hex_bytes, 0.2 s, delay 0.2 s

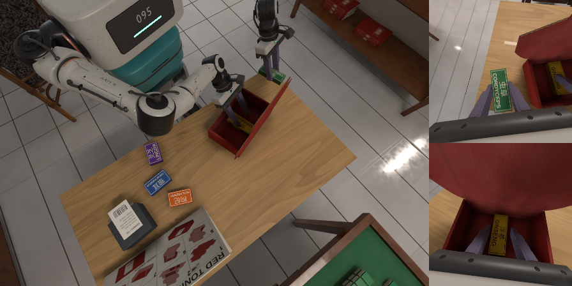R 109 757 376, 46 81 -35, -60 -1 -80, 57. L 243 709 563, 30 93 -23, -59 -1 -80, 44. Base. Camera 1600, -1 94 33, 100 1 0

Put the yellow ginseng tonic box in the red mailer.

85BA0D78D79778B8EB8E6800800800800800800ADF800800800
